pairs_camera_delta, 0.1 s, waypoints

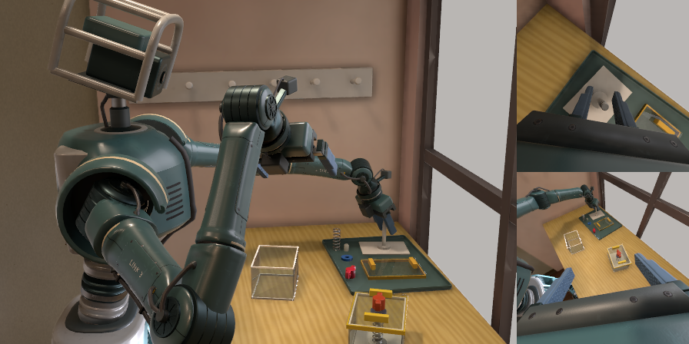R 65 -5 1024, 37 40 84, 92 -3 -39, 110. L 374 162 1782, 44 78 44, 48 21 -85, 36. Base. Camera 684, -2 -97 -25

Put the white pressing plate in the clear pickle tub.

R: position x=+0 y=+1 z=+0 | L: position x=+0 y=+0 z=+0 rotation rx=+0.1 ry=+0.0 rz=+0.1 grip=-28 | base forward=+0 left=+0 turn_left=+0.0
